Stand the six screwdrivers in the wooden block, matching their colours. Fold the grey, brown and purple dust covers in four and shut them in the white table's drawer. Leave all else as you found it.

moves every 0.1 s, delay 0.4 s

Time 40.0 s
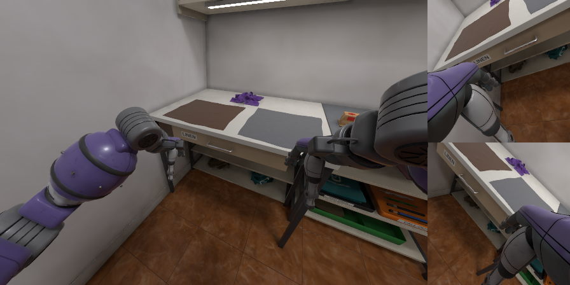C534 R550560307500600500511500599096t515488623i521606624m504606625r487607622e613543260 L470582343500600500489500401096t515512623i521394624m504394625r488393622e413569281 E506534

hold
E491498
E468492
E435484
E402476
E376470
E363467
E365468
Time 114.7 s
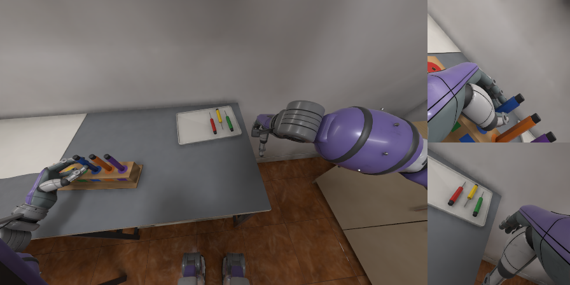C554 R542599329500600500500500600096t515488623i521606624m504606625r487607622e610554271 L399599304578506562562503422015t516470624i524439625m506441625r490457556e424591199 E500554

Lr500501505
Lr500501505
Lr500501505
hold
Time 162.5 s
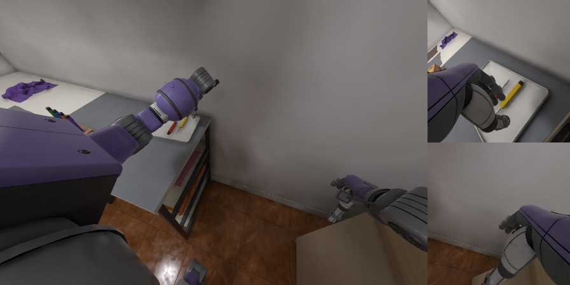C548 R588601288500600500556500583096t515488623i521606624m504606625r487607622e612555202 L471605393500600499584500445026t515474625i524432626m506432625r490460566e445568322 E534549

L489520513501490500500
L498527510501496500500
L502526508
L503518506
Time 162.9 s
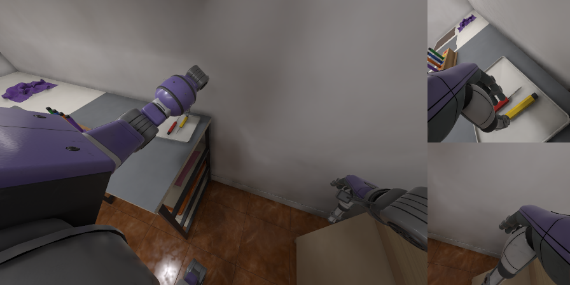C548 R588601288500600500556500583096t515488623i521606624m504606625r487607622e612555202 L462608399500600499594500467026t515474625i524432626m506432625r490460566e452564325 E534549

L501509503
L500502501
hold
hold
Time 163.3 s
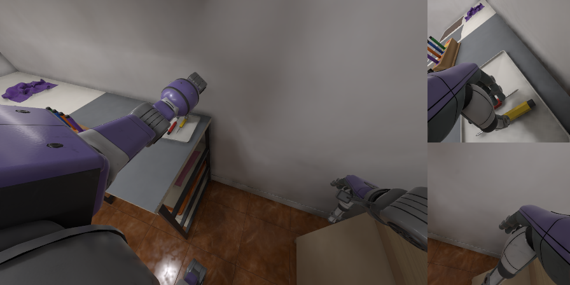C548 R588601288500600500556500583096t515488623i521606624m504606625r487607622e612555202 L461618403500600500596500474026t515474625i524432626m506432625r490460566e460563326 E534549

L501501500
L500503500
L500504500
L500505500
L500506500
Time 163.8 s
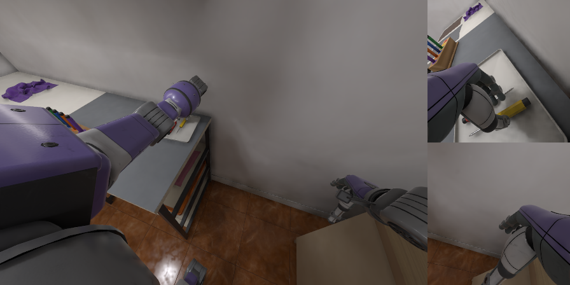C548 R588601288500600500556500583096t515488623i521606624m504606625r487607622e612555202 L461620404500600500596500473026t515474625i524432626m506432625r490460566e460563326 E534549

L500506500
L500505500
L500505500
L500505500
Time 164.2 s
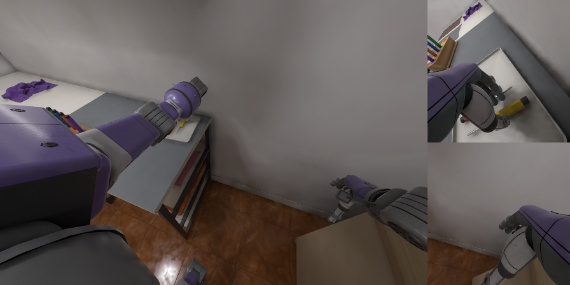C548 R588601288500600500556500583096t515488623i521606624m504606625r487607622e612555202 L461622404500600500596500473026t515474625i524432626m506432625r490460566e461563326 E534549

L501505500
hold
L500502500
hold
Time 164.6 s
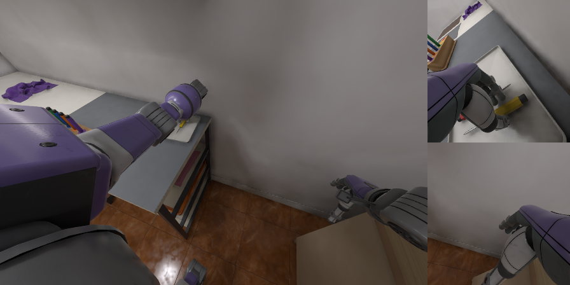C548 R588601288500600500556500583096t515488623i521606624m504606625r487607622e612555202 L461624404500600500596500473026t515474625i524432626m506432625r490460566e462563326 E534549

hold
Lt500497500i500504500m500503500
Lt500495500i500506500m500505500
Li500506500m500505500
Lt500494500i500506500m500505500
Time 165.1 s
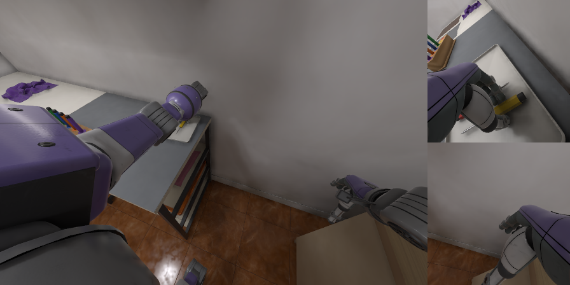C548 R588601288500600500556500583096t515488623i521606624m504606625r487607622e612555202 L461625404500600500596500473026t515474625i524432626m506432625r490460566e463563326 E534549

Lt500494500i500506500m500505500
Lt500497500i500507500m500505500
Lt500495498i499503499m500502499
Lt501487496i498505498m500504498r500500498
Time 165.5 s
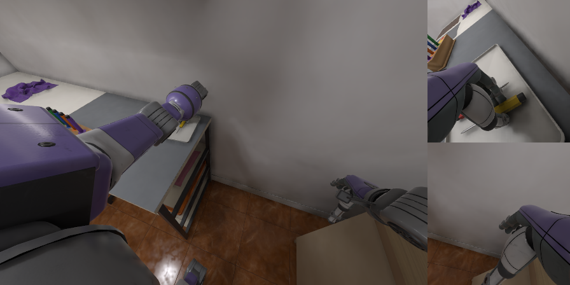C548 R588601288500600500556500583096t515488623i521606624m504606625r487607622e612555202 L461625404500600500596500473017t515470625i524439626m506438625r490460566e463563326 E534549

Lt502480493i498507496m500506496r500500497
Lt502480493i498509496
Lt502481494m500508497r500500497
Li498510497r500500497
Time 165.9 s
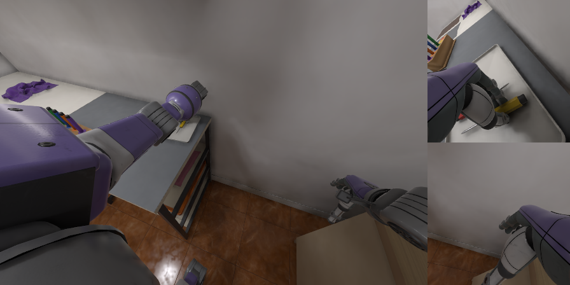C548 R588601288500600500556500583096t515488623i521606624m504606625r487607622e612555202 L461625404500600500596500473014t515470625i524441626m506440626r490460566e463563326 E534549

Lm499508497
Lr500500497
hold
hold
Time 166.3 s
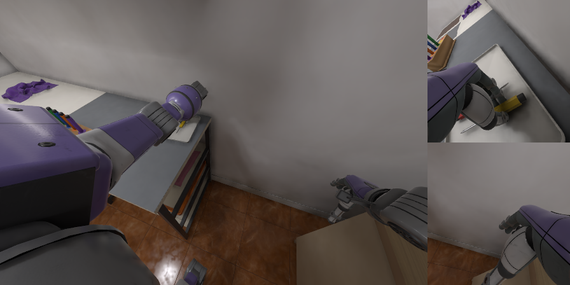C548 R588601288500600500556500583096t515488623i521606624m504606625r487607622e612555202 L461625404500600500596500473013t515468624i524441626m507440625r490460562e463563326 E534549

L500497499r500499498
L500493499
L500491500
L500490500r500499499
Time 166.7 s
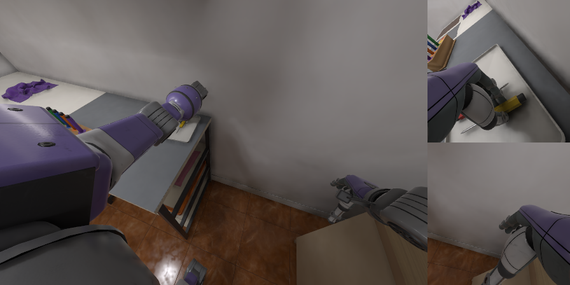C548 R588601288500600500556500583096t515488623i521606624m504606625r487607622e612555202 L461625404500600500596500473013t515468624i523441626m506440625r490460559e463563326 E534549

L500490500
L499489500
L498483496r500499499e485500500
L498475492500501500500e477502499
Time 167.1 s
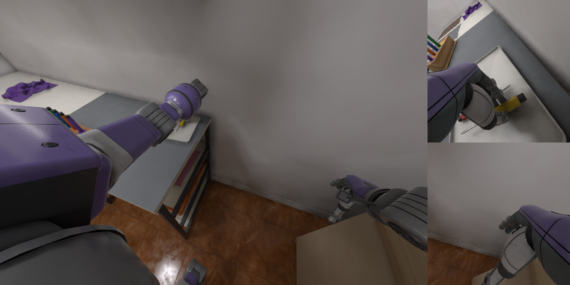C548 R588601288500600500556500583096t515488623i521606624m504606625r487607622e612555202 L461622404500600500596500473013t515468624i523441626m506440625r490458557e461563326 E534549

L500468487499504500500
L505466484499508499500
L511476485500512500500
L517487486500516500500
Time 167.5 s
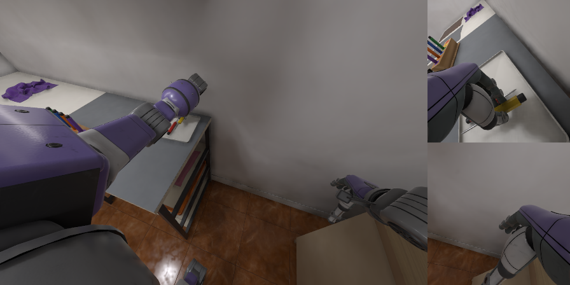C548 R588601288500600500556500583096t515488623i521606624m504606625r487607622e612555202 L460614402500600501596501473013t515468624i523441626m506440625r490457556e454563325 E534549

L519493487499517500500
L520493487499518500500
L519494487499518500500
L520494487499518499500
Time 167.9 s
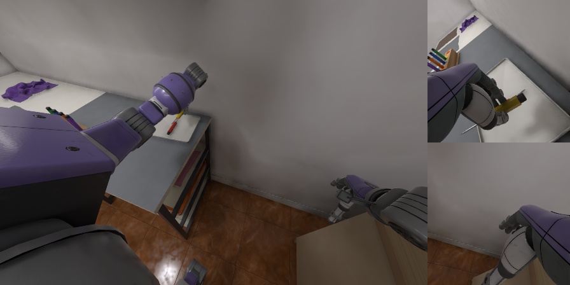C548 R588601288500600500556500583096t515488623i521606624m504606625r487607622e612555202 L465603396500600501590501457013t515468624i523441626m506440625r490457556e445566323 E534549

L519494488500517499500
L519493488500517500500e490498498
L520493487500518500500
L520493488500518500500
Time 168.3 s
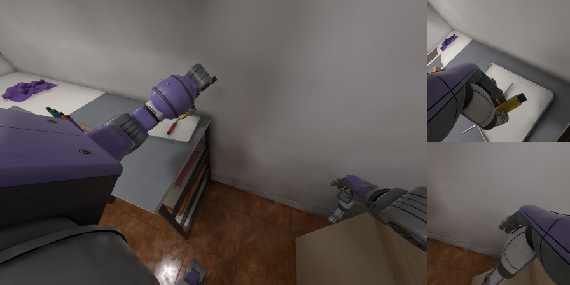C548 R588601288500600500556500583096t515488623i521606624m504606625r487607622e612555202 L473601390500600500575500434013t515468624i523441626m506440625r490457556e440568320 E534549

L520494488499517500500
L519494488499517499500
L519493487500518499500
L519493487500517500500
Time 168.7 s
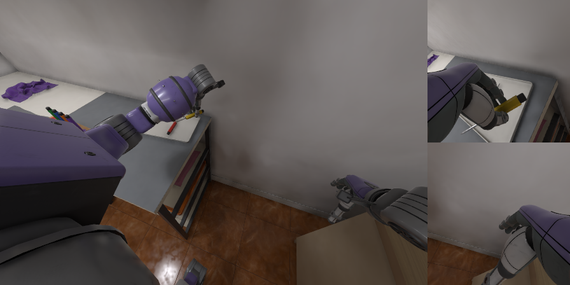C548 R588601288500600500556500583096t515488623i521606624m504606625r487607622e612555202 L482597384500600500554501416013t515468624i523441626m506440625r490457556e437567319 E534549

L520493488500517500500
L518493489500516499500
L511496493499510500500
Lt501482494m500508496
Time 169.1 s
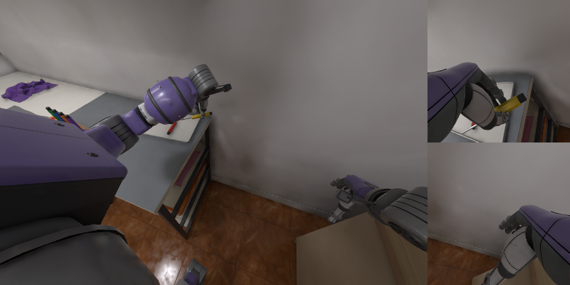C548 R588601288500600500556500583096t515488623i521606624m504606625r487607622e612555202 L491595378500600500530500405013t515468624i523441626m506440625r490457556e435567319 E534549

L501500500500500499500
hold
L499500500500500500500
L501499499500501500500
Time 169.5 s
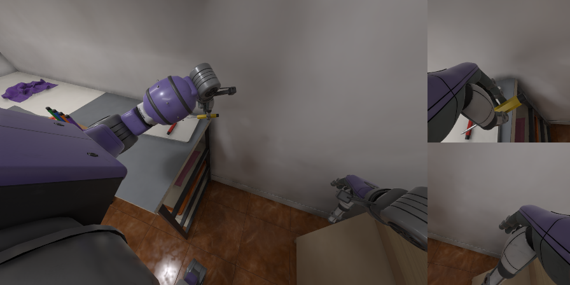C548 R588601288500600500556500583096t515488623i521606624m504606625r487607622e612555202 L496593375500600499515500401013t515468624i523441626m506440625r490457556e435567319 E534549

L508497495500507500500
L516494490500514500500
L519493488500517500500
L519493488500518499500
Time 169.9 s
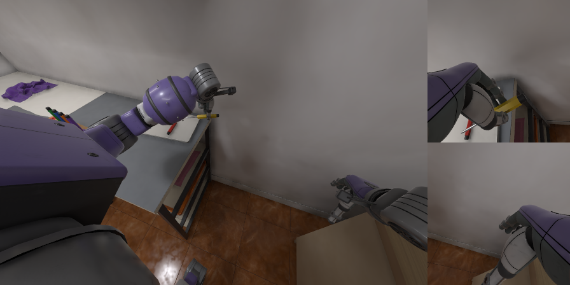C548 R588601288500600500556500583096t515488623i521606624m504606625r487607622e612555202 L496593375500600500515500401012t515468624i523441626m506440625r490457556e434567319 E534549

L515493490500518498500e494494501
L510491491500517497500
L505490493500517496500
L503490494500517495500
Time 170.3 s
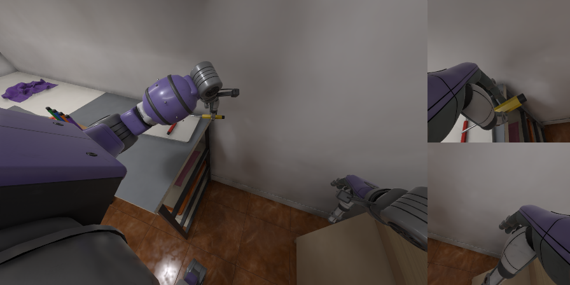C548 R588601288500600500556500583096t515488623i521606624m504606625r487607622e612555202 L504590371500600500491500400012t515468624i523441626m506440625r490457556e434566319 E534549

L502489495500517495500
L503489495500517494500
L503490494499517494500
L502490495499516495500
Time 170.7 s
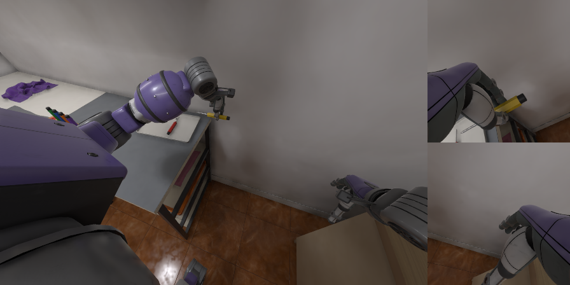C548 R588601288500600500556500583096t515488623i521606624m504606625r487607622e612555202 L507586367506600499465501406012t515468624i523441626m506440625r490457556e429563318 E534549

L502490495500517495500
L503490495500517495500
L503489495500517495500
L503490495500516495500
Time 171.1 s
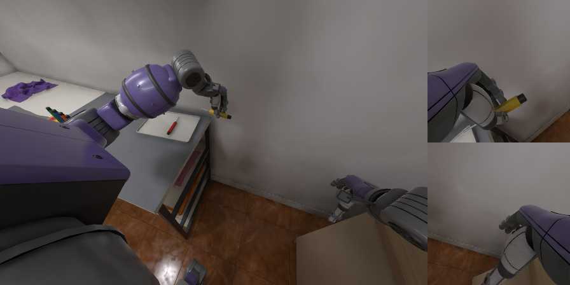C548 R588601288500600500556500583096t515488623i521606624m504606625r487607622e612555202 L508581365513599496443505418012t515468624i523441626m506440625r490457556e424560317 E534549

L502490495499516494500
L502490495499516494500
L503489496500517495500
L504490495500517495500
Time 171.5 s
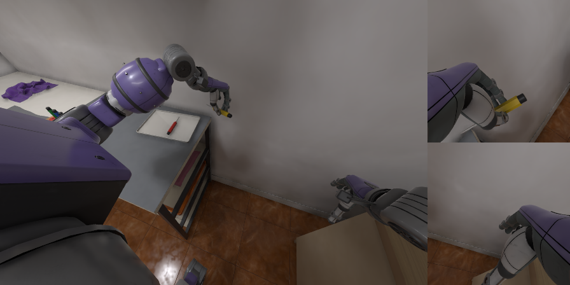C548 R588601288500600500556500583096t515488623i521606624m504606625r487607622e612555202 L510577362519598493424510436012t515468624i523441626m506440625r490457556e421558317 E534549

L504490495500517495500
L503490495500516495500
L502490496500515495500
L502493496500513496500
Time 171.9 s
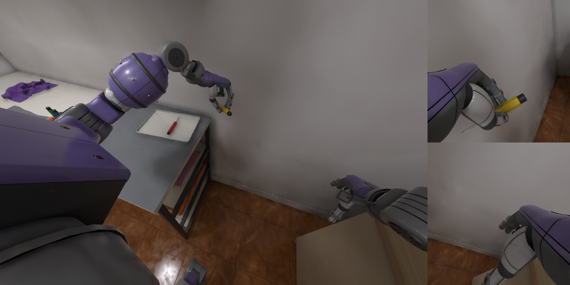C548 R588601288500600500556500583096t515488623i521606624m504606625r487607622e612555202 L512572360525596486411517457012t515468624i523441626m506440625r490457556e422558317 E534549

L502495497500509498500
L501497498500506499500
L500498499500503499500
L500499500
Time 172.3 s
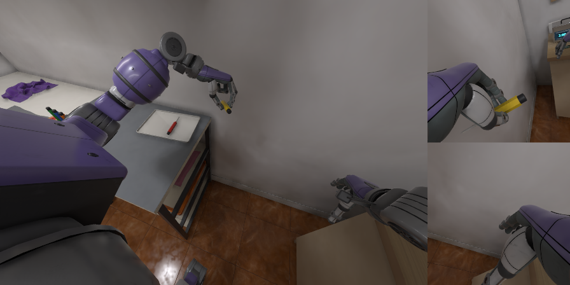C548 R588601288500600500556500583096t515488623i521606624m504606625r487607622e612555202 L513568358528594481405523478012t515468624i523441626m506440625r490457556e426559319 E534549

hold
hold
B499500500
B490502503
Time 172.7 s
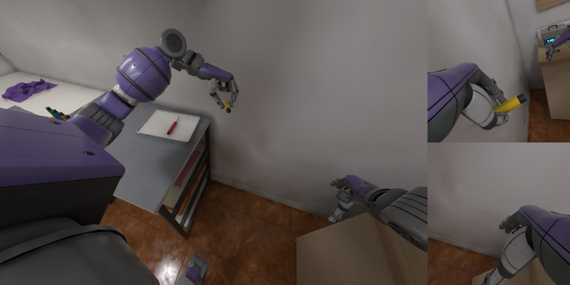C548 R588601288500600500556500583096t515488623i521606624m504606625r487607622e612555202 L513567357528594479405525483012t515468624i523441626m506440625r490457556e428559320 E534549

B476505507
B463507510
B457508511
B460508510
B473506507
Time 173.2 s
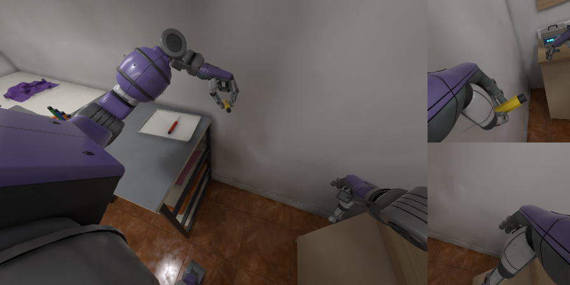C549 R587602288500600499556501583096t515488623i521606624m504606625r487607622e611555201 L513567357528594479404524483012t515468624i523441626m506440625r490457556e427559319 E534549

B489503504
B500502501
B502504500
B500508501
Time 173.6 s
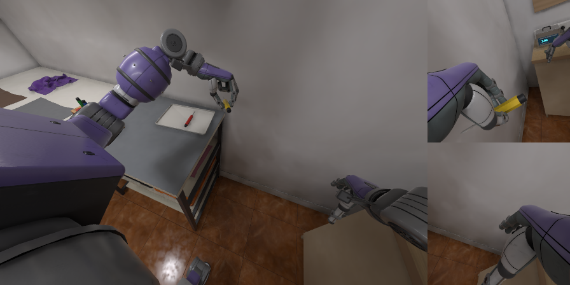C548 R588601289500600500556500583096t515488623i521606624m504606625r487607622e613556203 L513566357528594480405525483012t515468624i523441626m506440625r490457556e429559321 E534549

B498513502
B497517502
B497520502
B496522502
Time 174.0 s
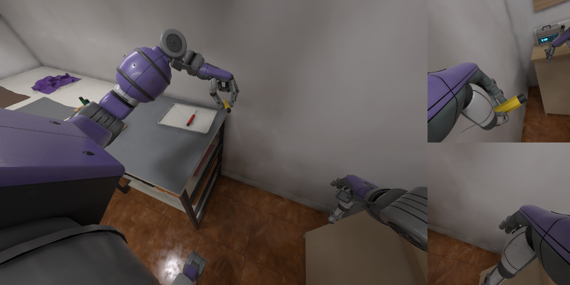C548 R588601288500600500556500583096t515488623i521606624m504606625r487607622e611555202 L513567357528594479405524483012t515468624i523441626m506440625r490457556e427559320 E534549

B496525503
B496528503
B495530504
B495531504
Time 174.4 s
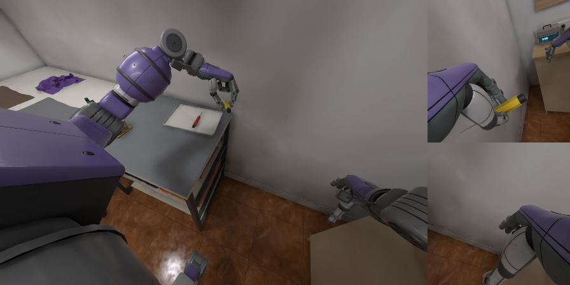C548 R588601288500600500556500583096t515488623i521606624m504606625r487607622e612555202 L513567357528594479405525483012t515468624i523441626m506440625r490457556e428559320 E534549

B495534504
B495535504
B494537504
B494538505
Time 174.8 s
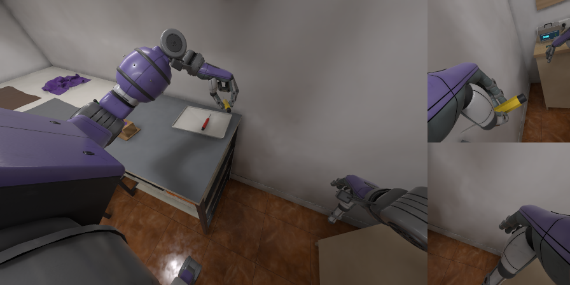C548 R588601288500600500556500583096t515488623i521606624m504606625r487607622e612555202 L513567357528594479405525483012t515468624i523441626m506440625r490457556e428559320 E534549

Lt502483495m499508497 B494539505
B495538504
B495538504
B494537505
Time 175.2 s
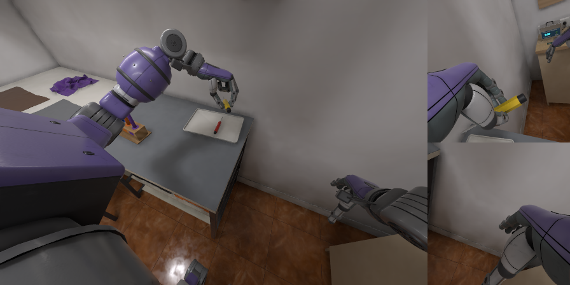C548 R588601288500600500556500583096t515488623i521606624m504606625r487607622e612555202 L513567357528594479405525483012t515468624i523441626m506440625r490457556e428559320 E534549

B494537505
B494537504
B495535504
B495533504
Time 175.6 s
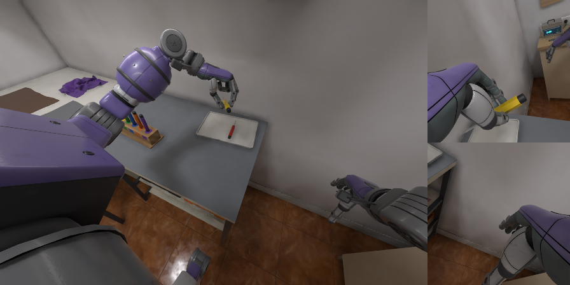C548 R588601288500600500556500583096t515488623i521606624m504606625r487607622e612555202 L513567357528594479405525483013t515469625i523441626m505441625r490457556e428559320 E534549

B496530504
B496528503
B496526503
B496523503
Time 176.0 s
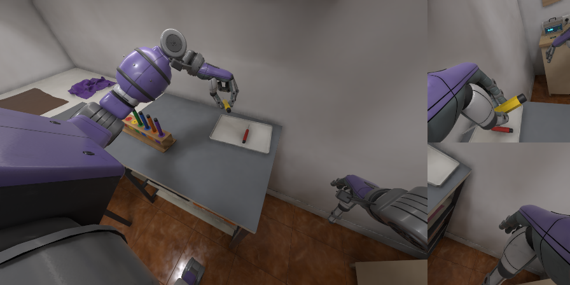C548 R588601288500600500556500583096t515488623i521606624m504606625r487607622e612555202 L513567357528594479405525483013t515469625i523441626m505441625r490457556e428559320 E534549

B497520502
B498517502
B498514502
B498510501
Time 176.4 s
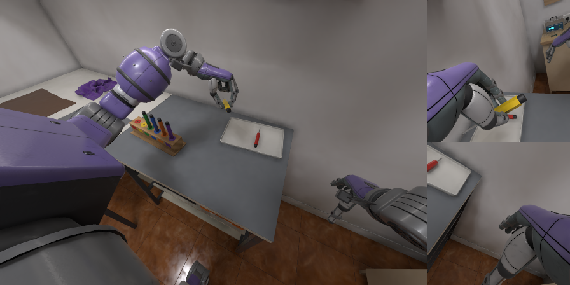C548 R588601288500600500556500583096t515488623i521606624m504606625r487607622e612555202 L513567357528594479405525483013t515469625i523441626m505441625r490457556e428559320 E534549

B499507501
Lt502481494i499509496m500506497
B503504501
B508510502
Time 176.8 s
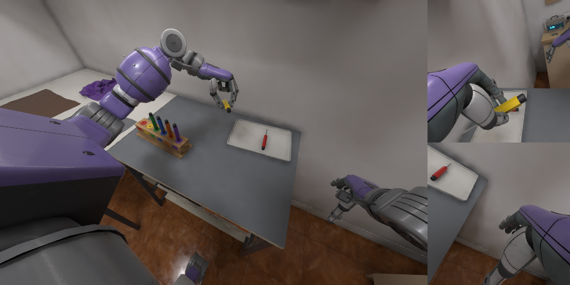C548 R588601288500600500556500583096t515488623i521606624m504606625r487607622e612555202 L513567357528594479405525483013t515469625i523441626m505441625r490457556e428559320 E534549

B515519503
B520525505
B521526505
B519524505
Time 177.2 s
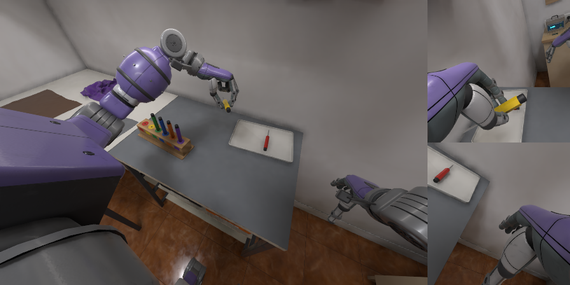C548 R588601289500600500556500583096t515488623i521606624m504606625r487607622e612555203 L513566357528594480405525483012t515469625i524442625m505441625r490457556e427559321 E534549

B514518504
B507509502
hold
hold
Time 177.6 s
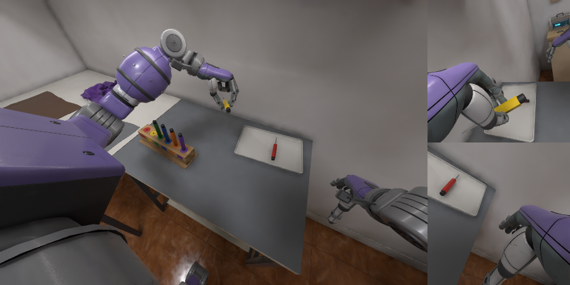C549 R588601288500600500556500583096t515488623i521606624m504606625r487607622e612555201 L513567357528594479405525483012t515469625i524442625m505441625r490457556e428559319 E534549

hold
hold
hold
hold
